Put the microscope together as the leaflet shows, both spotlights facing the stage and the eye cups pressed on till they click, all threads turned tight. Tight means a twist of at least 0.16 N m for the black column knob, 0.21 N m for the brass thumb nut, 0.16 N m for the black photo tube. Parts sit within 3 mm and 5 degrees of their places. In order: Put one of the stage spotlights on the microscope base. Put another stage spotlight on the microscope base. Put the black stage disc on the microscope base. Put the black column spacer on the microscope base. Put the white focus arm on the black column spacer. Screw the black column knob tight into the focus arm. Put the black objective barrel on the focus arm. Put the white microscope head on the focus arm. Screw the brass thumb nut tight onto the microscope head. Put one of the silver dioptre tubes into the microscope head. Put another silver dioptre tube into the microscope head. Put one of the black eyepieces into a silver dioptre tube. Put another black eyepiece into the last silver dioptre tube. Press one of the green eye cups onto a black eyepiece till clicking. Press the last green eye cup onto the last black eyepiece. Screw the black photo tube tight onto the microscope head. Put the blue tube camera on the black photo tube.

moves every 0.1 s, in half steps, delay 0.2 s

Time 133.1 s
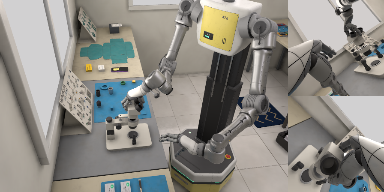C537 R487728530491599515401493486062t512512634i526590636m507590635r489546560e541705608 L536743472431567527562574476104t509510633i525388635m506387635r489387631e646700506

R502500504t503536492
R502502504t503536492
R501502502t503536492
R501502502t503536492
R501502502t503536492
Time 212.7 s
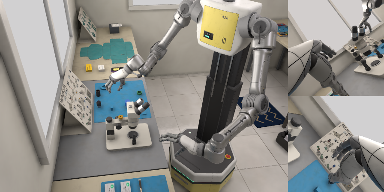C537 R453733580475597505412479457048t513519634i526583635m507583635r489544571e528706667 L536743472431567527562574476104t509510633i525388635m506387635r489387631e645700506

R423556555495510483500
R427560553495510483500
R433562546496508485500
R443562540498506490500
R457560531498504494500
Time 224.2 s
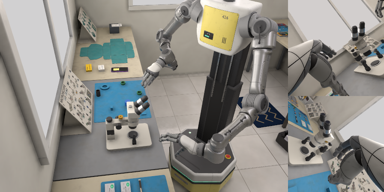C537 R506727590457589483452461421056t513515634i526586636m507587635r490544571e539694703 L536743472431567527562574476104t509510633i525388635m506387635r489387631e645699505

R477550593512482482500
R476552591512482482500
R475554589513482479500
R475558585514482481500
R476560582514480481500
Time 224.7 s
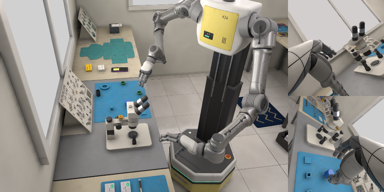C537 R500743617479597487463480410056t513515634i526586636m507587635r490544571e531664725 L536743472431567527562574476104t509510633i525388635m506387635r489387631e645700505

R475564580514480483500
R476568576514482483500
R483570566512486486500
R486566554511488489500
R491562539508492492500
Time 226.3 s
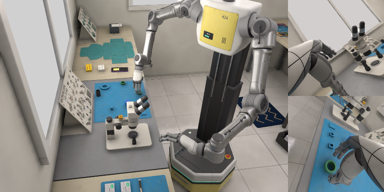C537 R493778644500600500481500402053t513516634i526585636m507586635r490544571e525665720 L536743472431567527562574476104t509510633i525388635m506387635r489387631e645700505

Rt501504500i500494500m500495500
Ri500494500m500495500
Rt501503500i500494500m500495500
R503498501t501503500i500494500m500495500
Rt501504500i499494500m500495500
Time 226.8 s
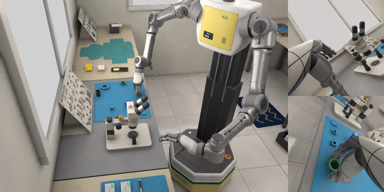C537 R493781644500600500481500402038t514522634i526576636m507578635r490544571e525667719 L536743472431567527562574476104t509510633i525388635m506387635r489387631e645700505

Rt500499500i499499500m500495500
Rt500506499i499496499m500497499
Rt502520496i499490497m499493497r500500498
Rt503533490i498484495m499488494r500500497
Rt503535489i498483494m499485494r500500497
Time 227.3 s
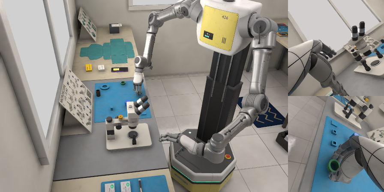C537 R493781644500600500481500402035t514521634i525572636m507573636r490544571e525667719 L536743472431567527562574476104t509510633i525388635m506387635r489387631e645700505

Rt503534489i497481494m499484494r500500497
Rt503533489r500500497
Rt503534489i497482494r500500497
Rt503534488r500500497
R503496501t503534488r500501497
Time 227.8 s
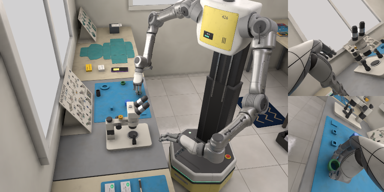C537 R493781644500600500481500402031t514524634i526571636m506573635r490544566e525667719 L536743472431567527562574476104t509510633i525388635m506387635r489387631e645700505

R504482498t503534488r500501497
R504462494498502501500t503534489
R506442484497502503500t502534489r499501498
R511430469496504506500t502534489
R519422453492508508500t502534489m500484494r500501499
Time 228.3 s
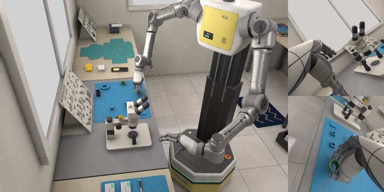C537 R494776643500600500480500402031t514525634i526571636m506573635r490545562e524662721 L536743472431567527562574476104t509510633i525388635m506387635r489387631e645700505

R525418437489512511500t502534489r500501499
R529422427487516514500t502534489e520506511
R530428422486518517500t502534489e523524503
R529432416486518517500t502534488e526542495
R530436413486516519500t502534488
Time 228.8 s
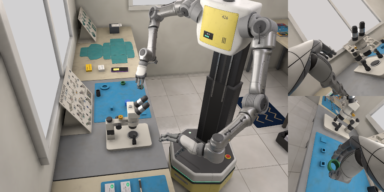C537 R498757630491599493472491404031t514525634i526571636m506573635r489546560e526658725 L536743472431567527562574476104t509510633i525388635m506387635r489387631e645700505

R532440412488516518500t502534488
R531442410488518518500t501534489
R532442408486518519500t501534489
R532446408487516521500t501534489e526596434
R532448408489516520500t501534488
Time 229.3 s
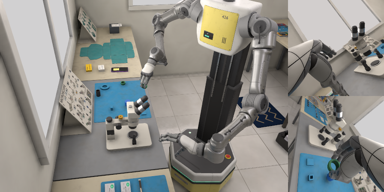C537 R504741606473595485460475412031t514525634i526571636m506573635r489546560e533674720 L536743472431567527562574476104t509510633i525388635m506387635r489387631e645699505

R531450404491516519500t501534488
R531452404491516519500t501534488
R528454403489518520500t501534488e536586380
R528456403491518519500t501534488e535574372
R530456402492516521500t501534488e534562366
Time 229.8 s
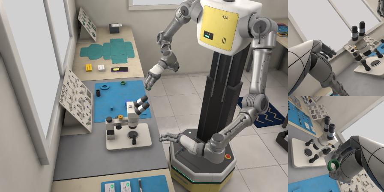C537 R511726578452586482452457423031t514525634i526571636m506573635r489546560e543704690 L536743472431567527562574476104t509510633i525388635m506387635r489387631e645700505

R527458401492516521500t501534488e533550364
R525462400492516521500t500534488e529538364
R524466398493516520500t500534488e524524363
R520468398493516518500t500534488e520512368
R513472403496512515500t500534488
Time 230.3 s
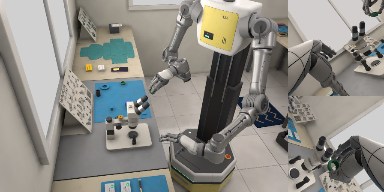C537 R516715554436575485450444434031t514525634i526571636m506573635r489546560e550716661 L536743472431567527562574476104t509510633i525388635m506387635r489387631e645700505

R507480414498508510500t500534488
R495492433498504505500t500534488
R483504451497500503500t500534488
R477514473t500534489
R479516492t500534489
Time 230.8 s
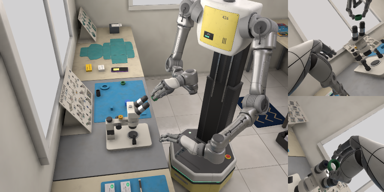C537 R518709527425566490451436441031t514525634i526571636m506573635r489546560e553716630 L536743472430567527562575476104t509510633i525388635m506387635r489387631e645700506

R486510502t500534488
Rt499534488
Rt499534488
Rt499534489
Rt499534489
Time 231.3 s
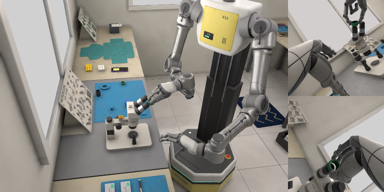C537 R514712525425566489452435441031t514525634i526571636m506573635r489546560e551715630 L536743472430567527562575476104t509510633i525388635m506387635r489387631e645700506

Rt499534488
Rt499534488
R500498504t499534488
Rt499534489
R500498504t499534489
Rt499534489
Rt498534488
R498500501500502500500t498534488
R496500500t498534488
R493502499t498534489
R494502501t498534489
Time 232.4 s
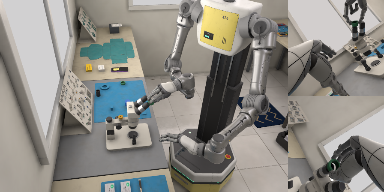C537 R514712525425566490451435442031t514525634i526571636m506573635r489546560e551715629 L536743472431567527562574476104t509510633i525388635m506387635r489387631e645700505

R494502502t498534489
R494502502t498534488
R494504502t498534488
Rt498534489
R494504502t498534489
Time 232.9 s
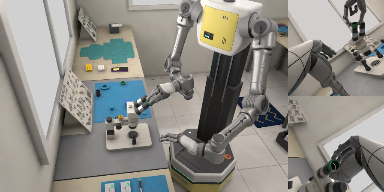C537 R512713524425566490451435442031t514525634i526571636m506573635r489546560e551715629 L536743472431567527562574476104t509510633i525388635m506387635r489387631e645700505

R493504503t497534489
R493504503t497534489
R493506503t497534489
R490508502t497534489
R487510501t497534489
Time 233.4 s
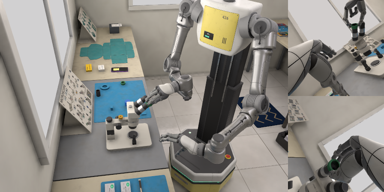C537 R511714524425566490451435442031t514525634i526571636m506573635r489546560e550715630 L536743472430567527562575476104t509510633i525388635m506387635r489387631e645700505

R487512501t497533489m500484494
R488512503t497533489i498483495e487496499
Rt497533489
Rt497533489
Rt497533489
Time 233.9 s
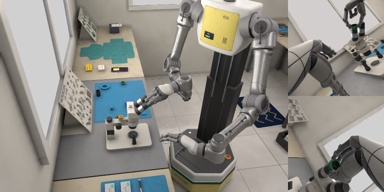C537 R510715524425565489451435442031t514525634i526571635m507573635r489546560e549714629 L537743472430567527562575476104t509510633i525388635m506387635r489387631e645700505

Rt496533489
Rt496533489
R493508503t497517496i498492498m500492498
R498504505t500501500i500500501m500499500
R500502504t500499500i500501500m500501500
hold
R500500504t500499500i500500499
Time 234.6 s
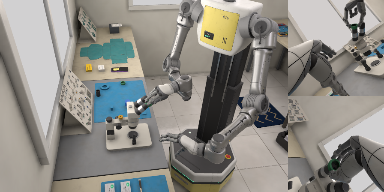C537 R510715524425565490451435442033t514524634i527572636m507574636r489546560e549714629 L536743472430567527562575476104t509510633i525388635m506387635r489387631e645700505

Ri500501500m500501500
Rt499496500i500505500m500504500r500500501
Rt499493500i499511500m500509500r500498505
Rt499491500i499512500m500511500r500497507
Rt499495500i499509500r500497507
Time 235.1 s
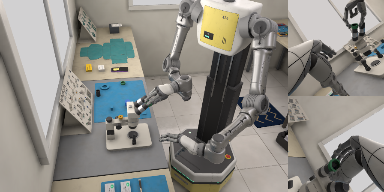C537 R510715524425566490451435442043t513519634i527577636m507579635r489546561e549715630 L536743472431567527562574476104t509510633i525388635m506387635r489387631e645700506

R508490503r500499506
R524476505t500501500
R528470525502500499500m499500500r500500503
R521476559501500497500
R502490586500498496500
